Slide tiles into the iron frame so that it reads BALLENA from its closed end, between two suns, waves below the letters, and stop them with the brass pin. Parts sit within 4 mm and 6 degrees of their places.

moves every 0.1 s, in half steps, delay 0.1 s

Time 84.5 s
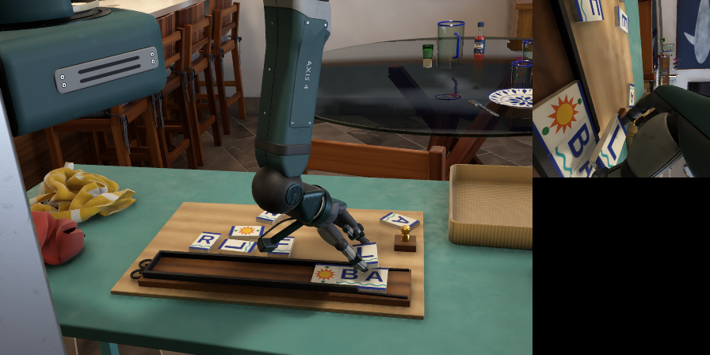C523 R533634471563577486522500598045t516506624i515587625m506544567e507503454

R559510462500514496500
R536516474499508498500t499505500i501495500
R516510487499504498500
R506502494
hold
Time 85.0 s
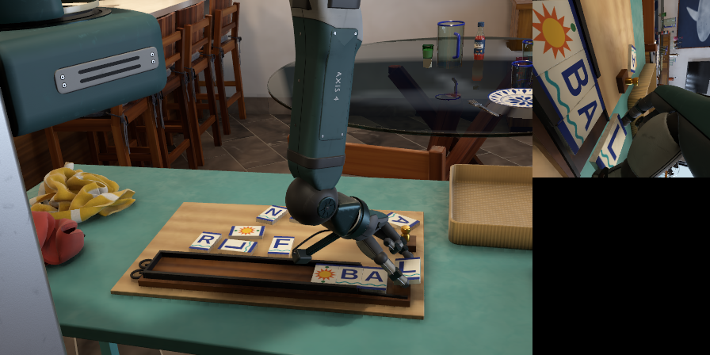C523 R544636463563575480530500595045t515506624i515587625m506544567e510506448

hold
R496512500i500494500
R491522500t500506500m500501499
R483522502501500502500
R478514505501500506500
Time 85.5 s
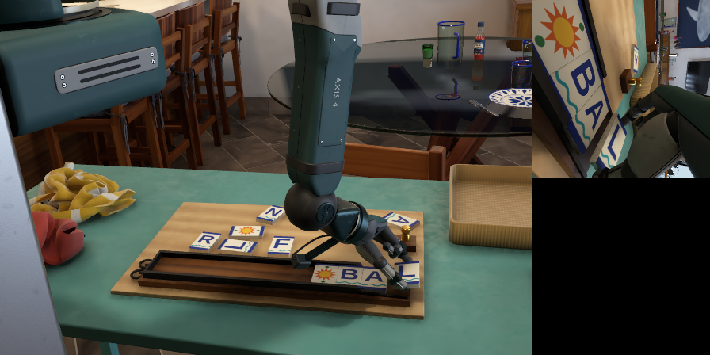C523 R543639463563576480530500595045t515506624i515587625m506544567e510509448

R472506506502500508500m500500499
R468502508502500508500
R468500508502500508500
R468498508502500508500
R472498508502500508500
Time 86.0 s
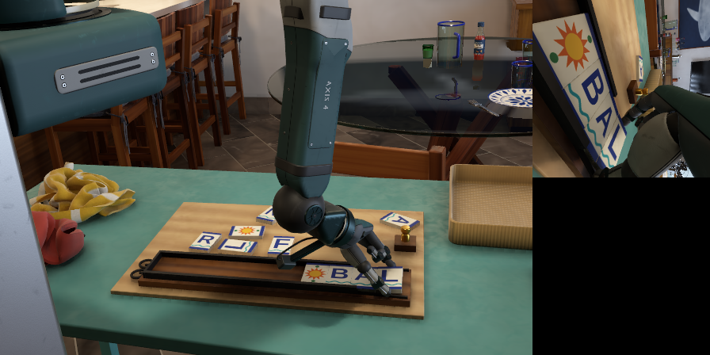C523 R535640465557580482530500595045t515506624i515588625m506544565e508508452

R474500507503500505500
R484500504502500504500
R494500501
hold
hold
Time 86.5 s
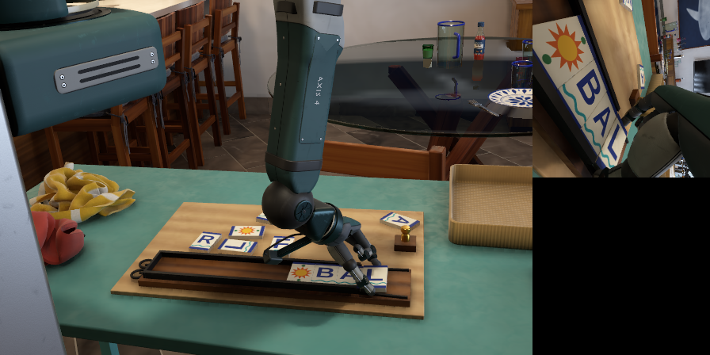C523 R531640466554582483530500595045t515506624i515588625m506544565e507507453

Rt500503500i500497500
Rt500501500i500500501
Rt500498500i500502500
Rt500496500i500504500
Rt500493500i500506500m500500502
Rm500499505
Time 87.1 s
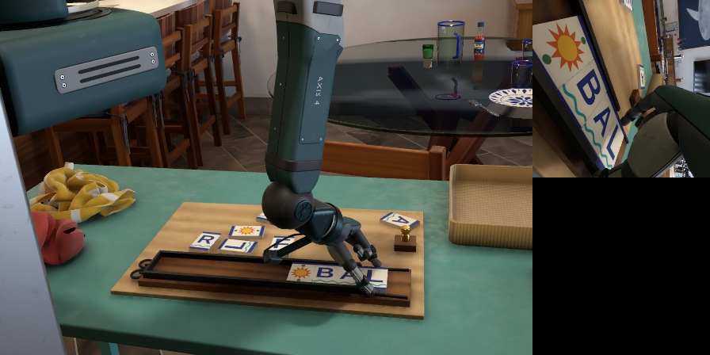C523 R531640466554582483530500595049t515504624i515591625m506544565e507507453

Rt500497500i500502500m500500506
Rm500500506
R497492504m500500504
R493476508501498502500
R478470523501496506500t501504501i501497501
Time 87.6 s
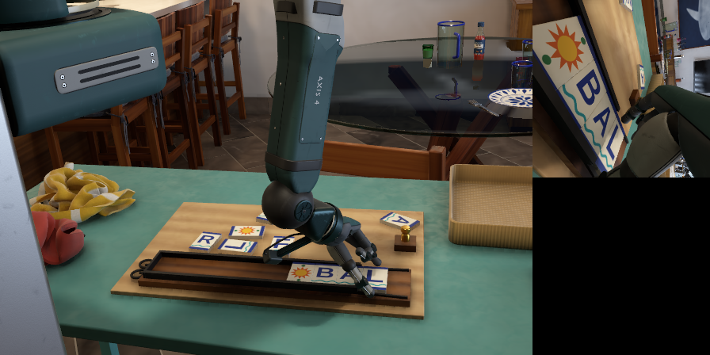C523 R531639466554582483530500595054t515500624i515594625m506544573e506505454

R456476546503492510500t501507501i501493501m500500498
R438486562503490514500t500502500i500498500m500500501
R429494571504488516500t500504500i500496500m500500499
R429498576504488516500t500502499i500498499m500500502
R427500575504488516500t500501500i500499500m500500501
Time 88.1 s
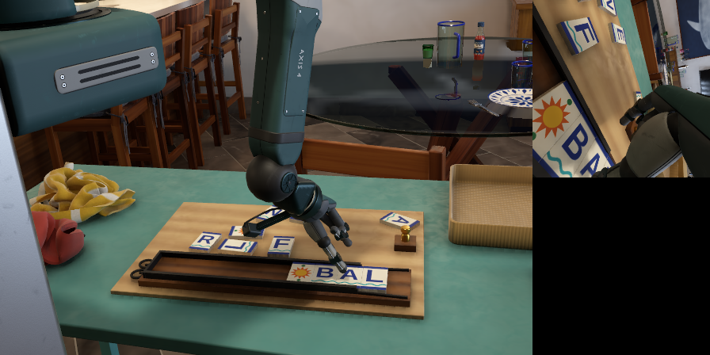C523 R517635480546588490522500598047t515505625i515589626m506544573e496499466

R425498576503488514500t500505500i500495500m500500498
R426498578503488514500t500501500i500498500m500500501
R426498578501488515500t500505500i500494500m500500499
R425500576501490515500t500499500i500500499m500500501
R425500576503490514500t500504500i500496500m500500499
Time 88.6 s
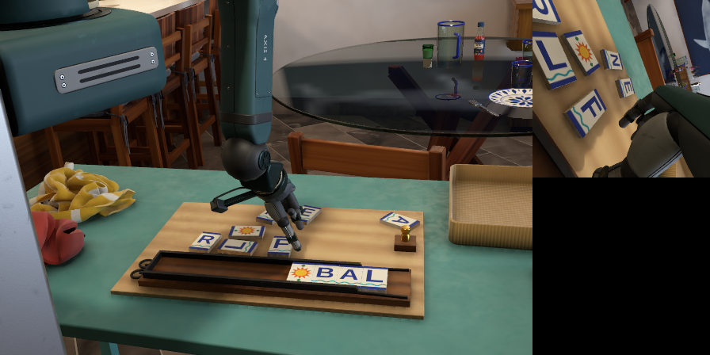C523 R498635500535594496511501599040t515509625i515584626m506543574e481496478

R423500577503492514500m500500501
R425500576500492513500i500495500
R429504571500492513500t500503500
R444512557t500504500
R465524532501498506500t500503500i500497500m500500499
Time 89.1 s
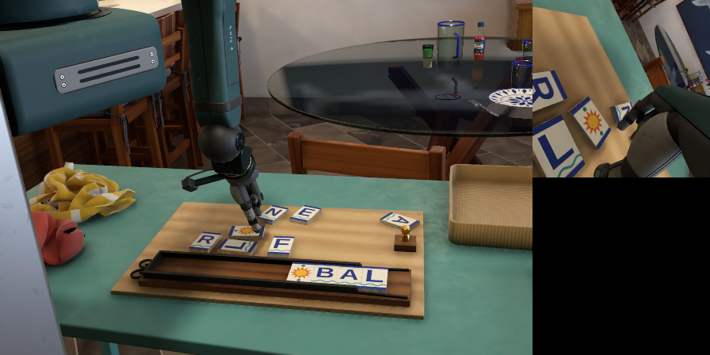C523 R479636519524597499504501600034t515513625i515579625m506543574e466496485

R482524514i500499500m500501500
R492512506t500503500i500496500m500500499
R496502502t500501500i500501500m500500501
hold
Rt500499500
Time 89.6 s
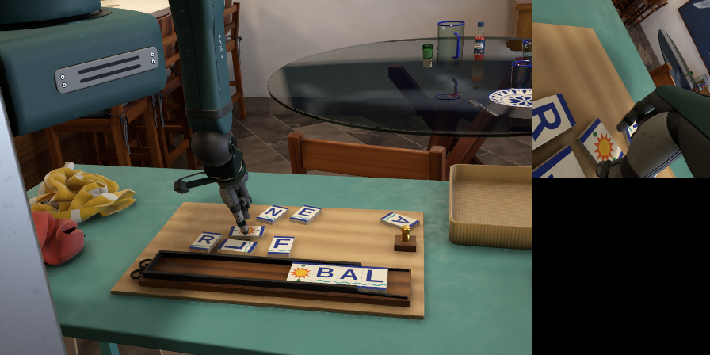C523 R476639522522598499504500600029t515516625i515577625m506544574e465499485

R500506500
R500520500
R500526500
R500522500502500499500
R499512498t500506500i500490500
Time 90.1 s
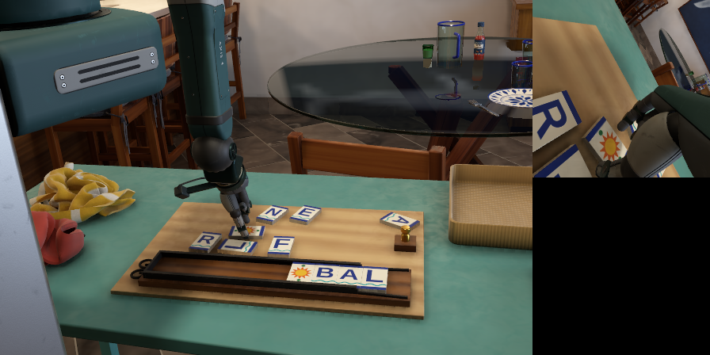C523 R476644522522598499504500600031t515515625i515578625m506544575e464504485

R500504500
Ri500495500
Rt501501500
Rt500505499i500496499m500500498
Rm500500497
Rt500506499m500500497
Rm500500497
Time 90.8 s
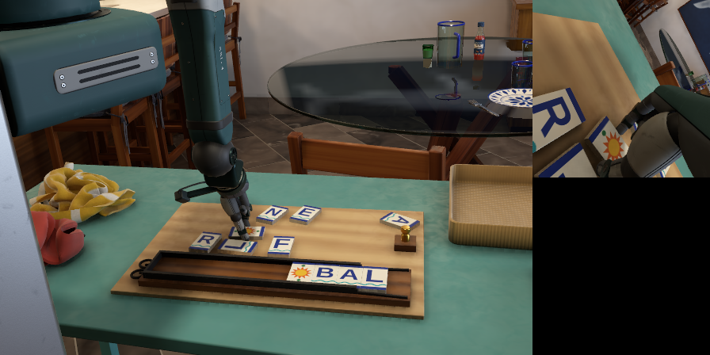C523 R476644522522598499503500600026t515517624i515571625m506544572e464504485

R499502503501508506500m500500497
R499500507501520515500m500500497
R499500512504532525500
R500500513507542530500
R499502512509548534500t502505500m500500499
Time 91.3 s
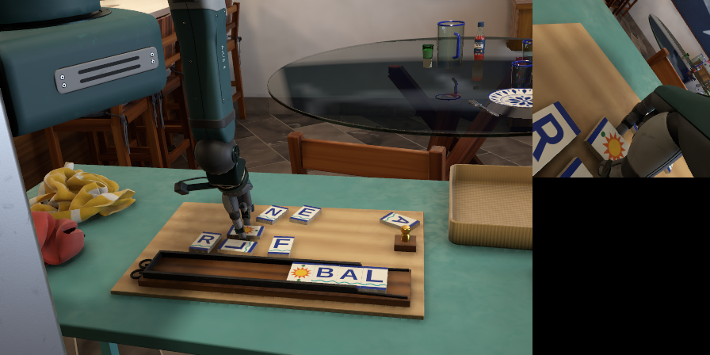C523 R475644524506600499525500597025t513517624i515571625m506544568e465504485

R498502513513550534500t503505500
R497502511517548532500
R497502511520548533500
R497504508523546531500
R497504508528544531500
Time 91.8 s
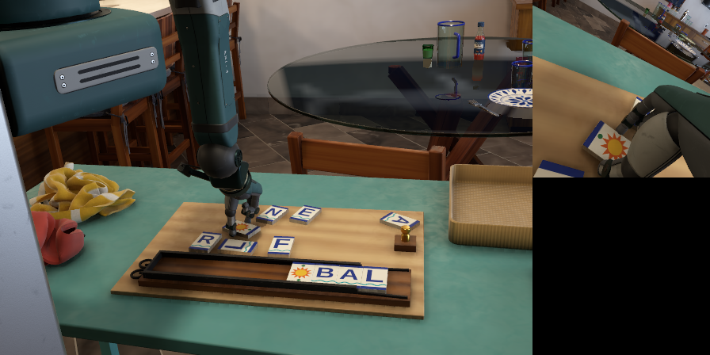C523 R473644528478596518564500577025t514518624i515571625m506544568e466507484

R495506507532542531500
R495508507536540529500i501496500
R496508505536534526500
R497508504534526521500t500504499
R498506501524516515500t500502500i500498500
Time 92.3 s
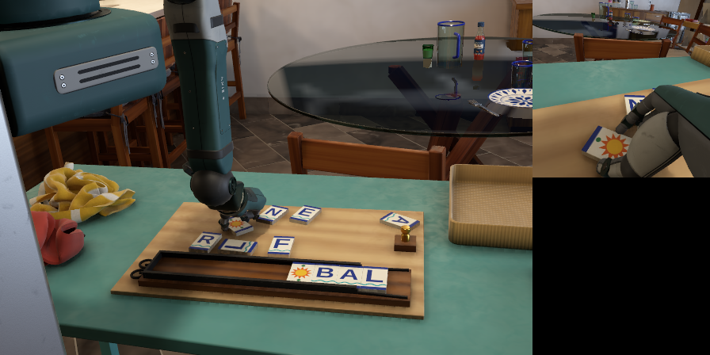C523 R472644531467578553585500552024t516518624i516571626m506544568e464517482

R500504500512508505500t499500500i499500500
Rt500498500i500502499
Rt500496500i500505500
Rt500493500i500509500m500500502
Rt499493500m500500504
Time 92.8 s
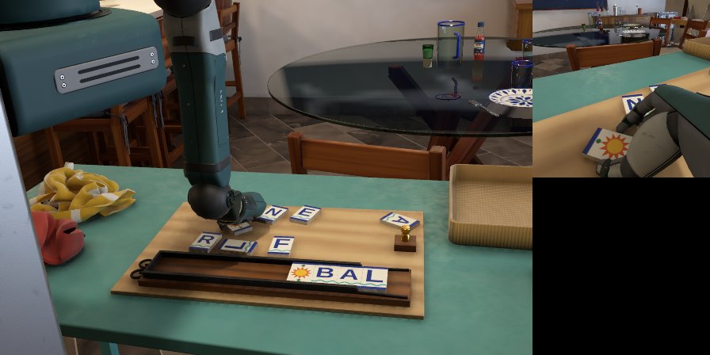C523 R471644531467574558587500549029t516516624i516575625m506544568e464519482

R500502500500500500500t499493500i500507500m500500505
Rm500500504
R502494499497498499500t498496500i499504500
R500478496494496497500t498498500
R501470488485488490500t499502500i499500500m500500501
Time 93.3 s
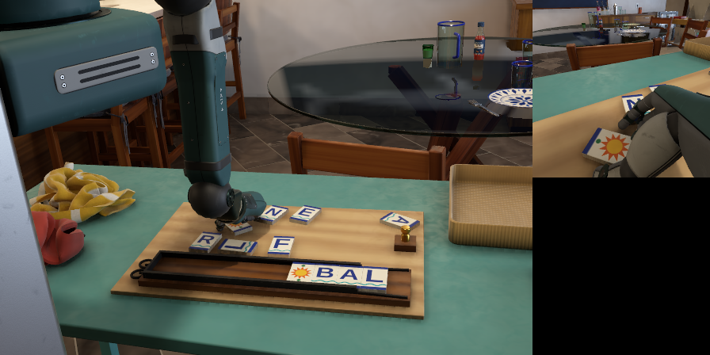C523 R471643531467576556586500550039t515509624i515583625m506544573e465517482

R500474475471478479500t500504500i500498500
R499482464463468472500
R499490460462462470500
R498494458465458469500
R497496456469454467500
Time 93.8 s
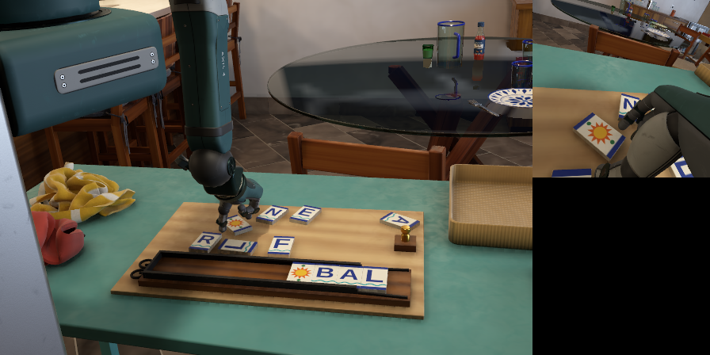C523 R472639520477594523568499573035t515513624i515581625m506544574e467503484

R496498454474454468500
R496500454479454468500
R497498461485458472500
R497500468489468479500
R499500480493482488500
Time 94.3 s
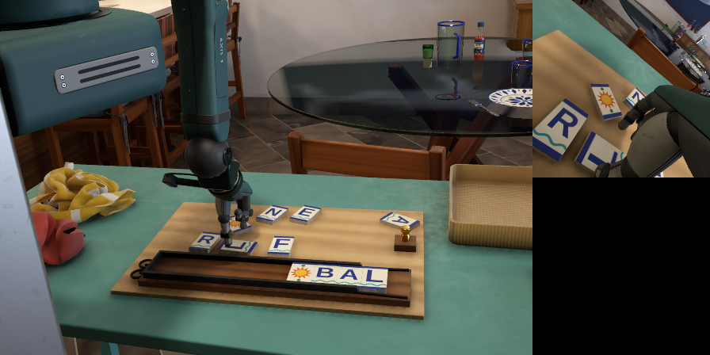C523 R472639509499600501536499593035t515513624i515581625m506544574e467498484

R500500491497492495500
R499500498
hold
hold
R501514502
R501528502
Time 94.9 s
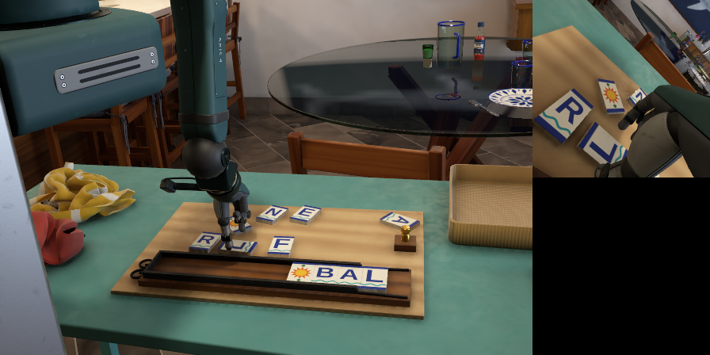C523 R472639508501600500533500594035t515513624i515581625m506544574e467499484

R501528502
R500518500t500505500i500494500
R501510497t500511500i500488500
Ri500488500
Rt501511500i501494500
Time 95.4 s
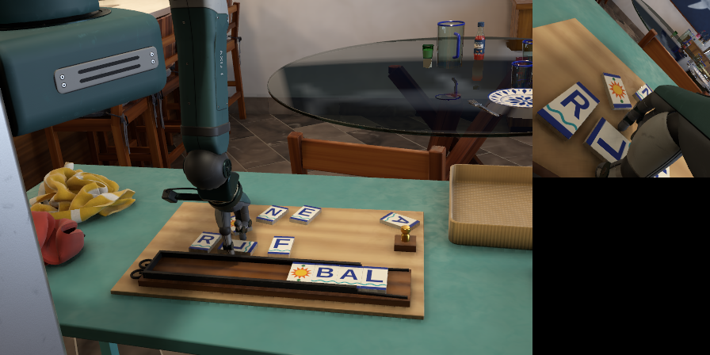C523 R472644508501600500533500594028t515516625i514576626m506544574e467503484

Rt501500500i501494500
R500504500t501503499i501494499m500500499
R501502502501504502500t500504499i501493499m500500497
R502502499503516510500t500507499i501493499
R503502496508530519500m500500497
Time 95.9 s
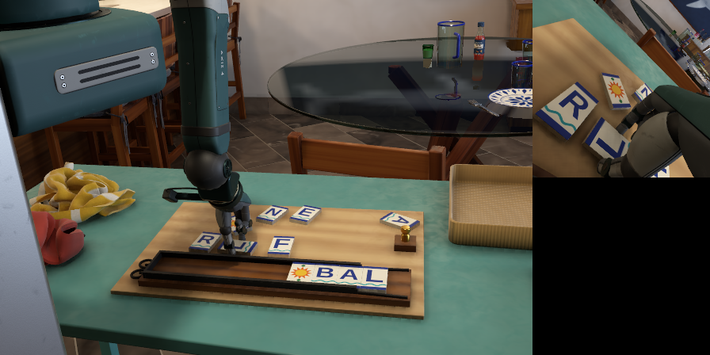C523 R472644508498600501537500593024t515519625i515572626m506544572e468503484

R504502495513542525500m500500497
R505504493518548529500
R505504493523548531500t502506499m500500497
R503506492525548530500
R503508492531546529500t505505500i500493499
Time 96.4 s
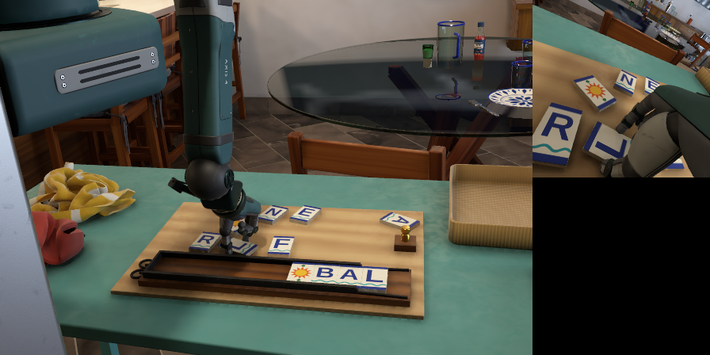C523 R472644508478595523571500570023t513520624i515572626m506544568e470508482

R504508491535544527500
R502510490539542527500
R502510490543538525500
R502510490541530521500
R501510493533522516500t500504499i500496499
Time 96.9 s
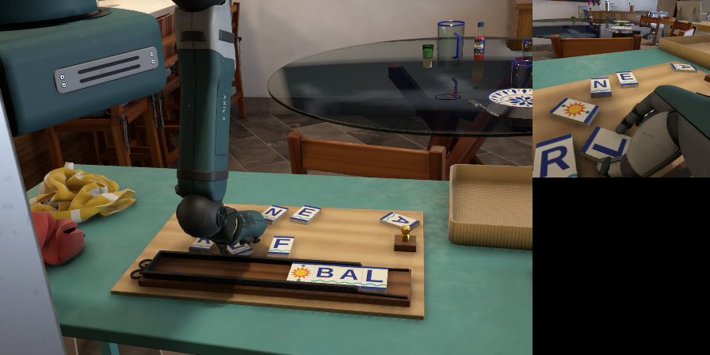C523 R473644507472574561591500542024t516519625i515571626m506544567e470522478

R502506495521512509500t500502500i500499500
R501504497t500499500i500501500
Rt500497500i500504500
Rt500495500i500506500
Rt499492500i499512500m500500503
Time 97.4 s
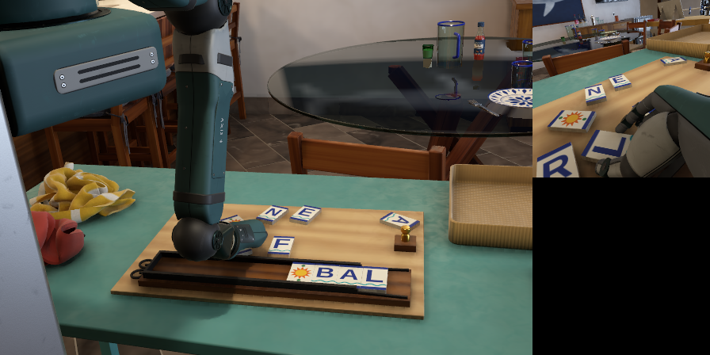C523 R472645507472567569593500537027t517516625i516573626m506544567e470526477

Rt498492499i499512499m500500505
Ri499511499m500500506
Ri499507499
Rt498498500
Rt499504500i500498500
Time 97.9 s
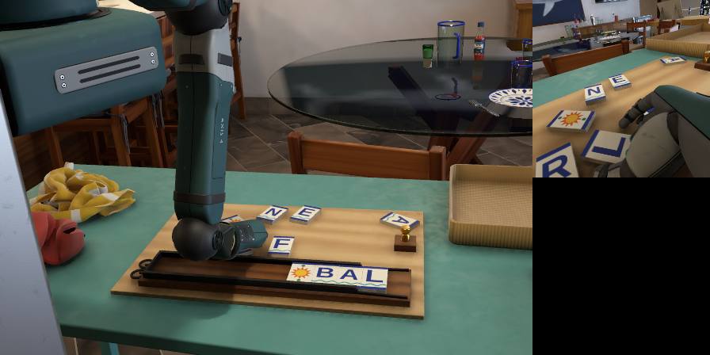C523 R473645507472567569593500537040t516510624i515584625m506544574e470526477

Rt499508500i500494500m500500498
R500498500497500499500m500500497
R501484502492496497500i500494500m500500497
R502470504485492492500m500500498
R500470504471480484500t500499500i500500501
R497478508458470477500t500496501i500503501m500500502
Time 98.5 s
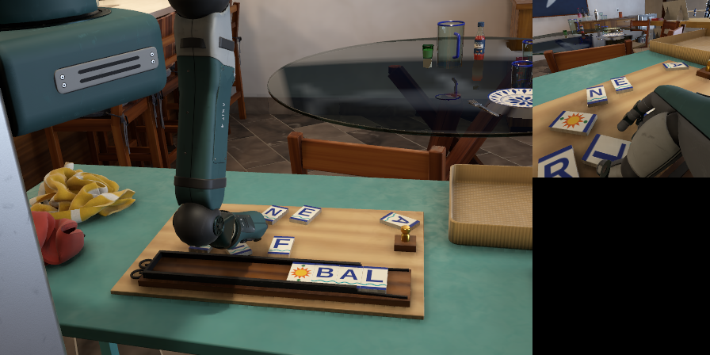C523 R473640507472576559590499544029t515517624i515578625m506544570e471517480

R497486511455462474500t500495500i500504500m500500504
R497492511458456472500t500494500i500505500
R497494511462452470500t500494500i500505500
R497496508465448469500t500495500i500505500
R495498507472446468500t500496500
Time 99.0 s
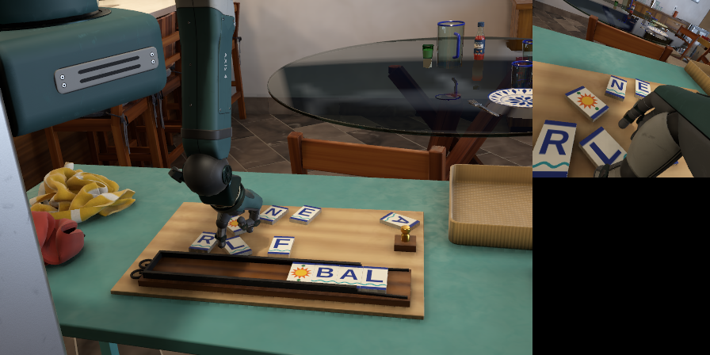C523 R473639508481597517565500576040t515509624i515585626m506544574e470501483

R494498506478446466500t500496500i500504500
R493498504482446466500
R493498504486446465500t500497500i500503500
R492500502489444463500i500502500
R492500502493444461500
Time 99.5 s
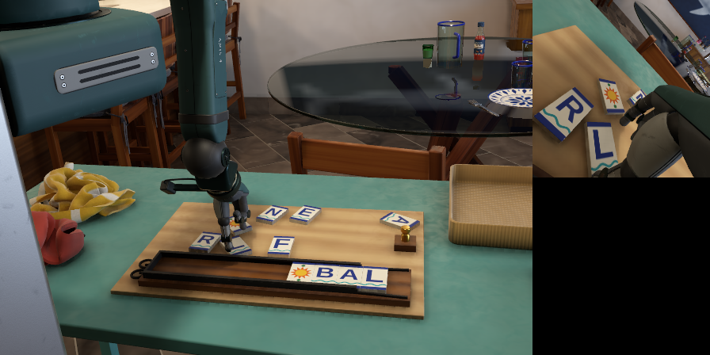C523 R472639508511599499520499598047t515505624i515589625m506544574e467498485

R490502498497446461500
R491504496501448459500t500495500i500504500
R493504495504450457500
R493504495508454455500
R494504494511462460500t500499500
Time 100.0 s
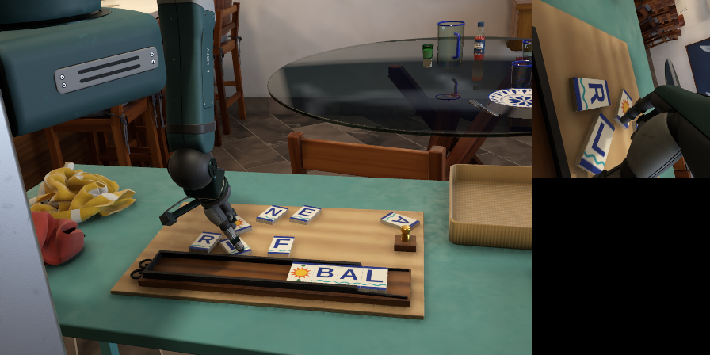C523 R472639508546588513473500596054t515500624i515593626m506544574e462504486

R495502496511472469500
R497502499507486483500
hold
R500500500
R500500500500500500500
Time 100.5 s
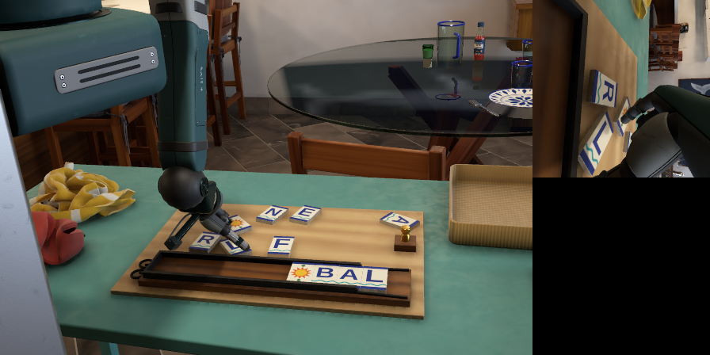C523 R471639508556579524461500592054t515500624i515593626m506544574e461508485

hold
R501504502497506508500
R499508503493514517500
R500514504493514517500
R499518503495510512500
R498518501497506508500
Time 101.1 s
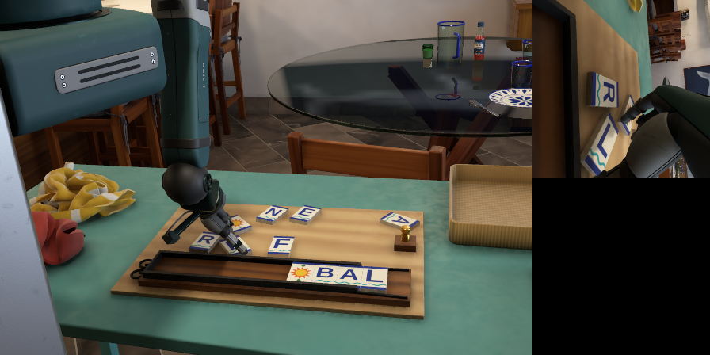C523 R471642508549586516469500595054t515500624i515593626m506544574e461508485

R500514500
R500508500
R500504500
hold
Rt500512500i500489500
hold
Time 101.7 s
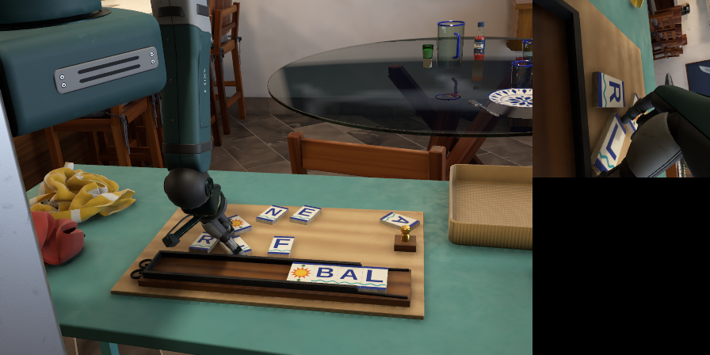C523 R471644508548587515470500595052t515501624i515592626m506544574e461509485

Rt500502500i500499500
Rt501503500i501497500m500500498
R500490500m500500497
R501472497t501504500i501495500m500500497
R513456491500504500500t500505500m500500497
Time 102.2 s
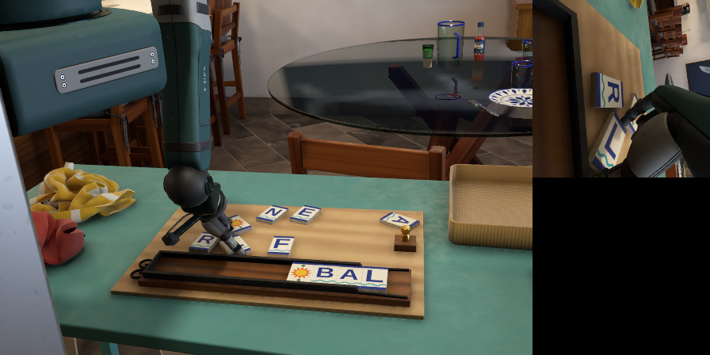C523 R471642508548587515470500595043t515507624i515586625m506544571e461507486

R536448479501508497500t500505500i500496500m500500497
R559458466502514495500t500505500i500496500m500500497
R561480466500514496500t500501500i499499500m500500505
R536496479t500504500i500495500m500500504
Rt500499500i499500500m500500505
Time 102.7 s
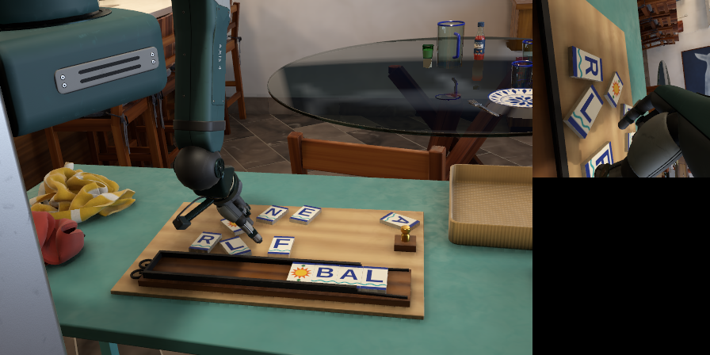C523 R482634501551585511479500598034t515513624i515580626m506544573e470500483

hold
R500500500i500503500
R493500504t500498500i500503500
R484500508499498503500t500498500
R477500512500496504500t500496500i500504500
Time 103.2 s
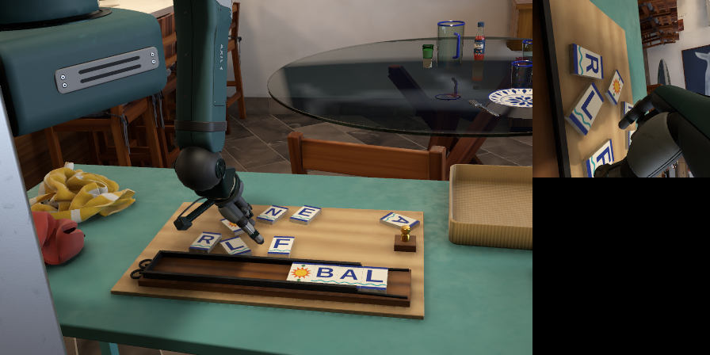C523 R480634502550586511478500598038t515511624i515583626m506543574e469500484

R473498514498496505500t500498500i500502500
R473500514498496505500t500495500i500505500
R475502513498496505500t500497500i500502500
R473506514500496504500t500493500i500507500
R473510514500498504500
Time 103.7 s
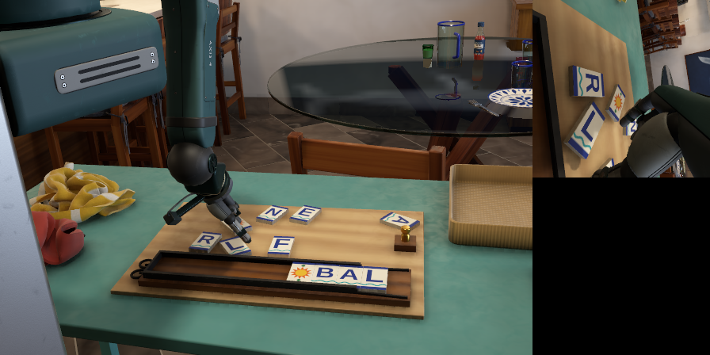C523 R474634506546588512475500597046t515505624i515588626m506543574e464499486

R479520511500498504500
R488528507
R493522504
R496510500
hold
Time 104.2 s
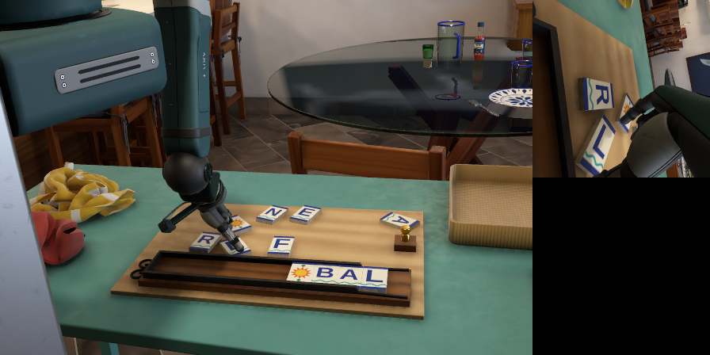C523 R470639507544589512474500596052t515501624i515593626m506543574e462503486

hold
R500512500
R500524500
R500526500
R500518500
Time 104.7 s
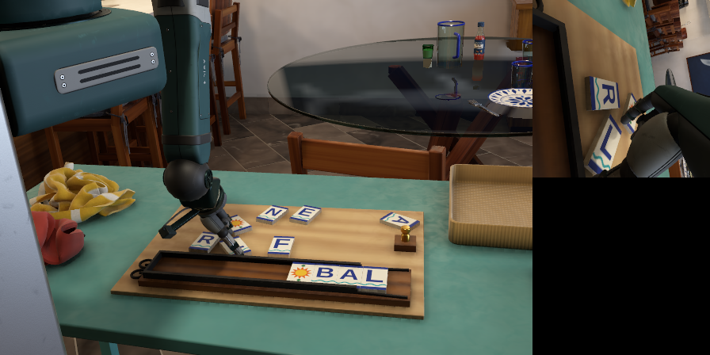C523 R470643507544589512474500596052t515501624i515593626m506543574e461507485

R499510498
hold
hold
Rt500510500i500489500
Rt501503500i501497500m500500499
Rt501505500i501497500m500500497
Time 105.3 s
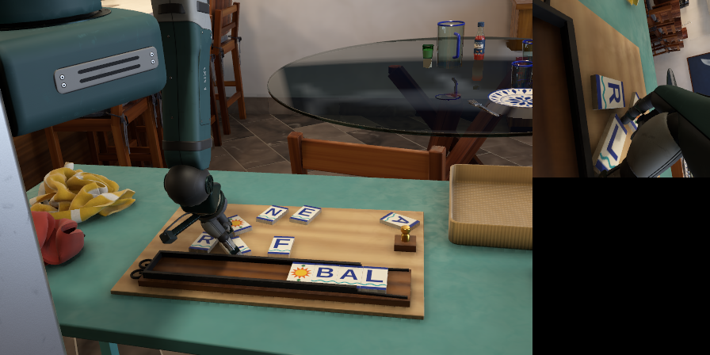C523 R470644507544589512474500596047t514504624i515588626m506543574e461508485

Rt501505500i501497500
Rm500500497
Ri500496500m500500497
R500490500t501505500i500495500m500500497
R500472500m500500497
R512456493499502498500t500505500
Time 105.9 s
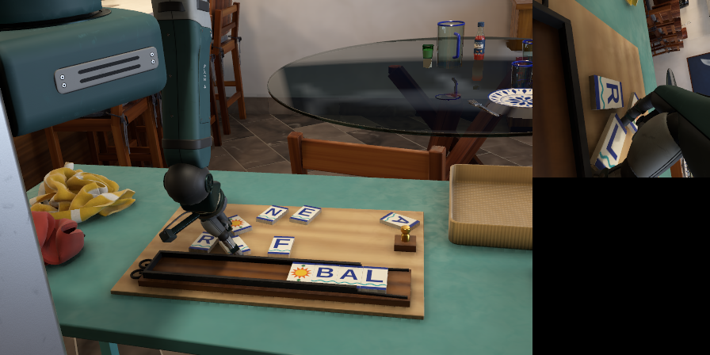C523 R470642507544589512474500596045t515506624i515588625m506544568e461506486

R534448480499508498500
R561458466501516497500
R579480454501520497500
R588496449500524496500
R592500447500524496500
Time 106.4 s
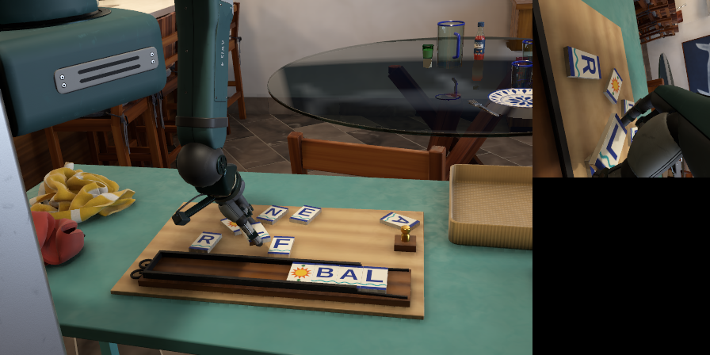C523 R486634498548588506488500599045t515506624i515588625m507544567e475499481

R592500447500524496500
R594500446499524494500
R595500445499524494500
R594500446500524496500
R591500445500524496500
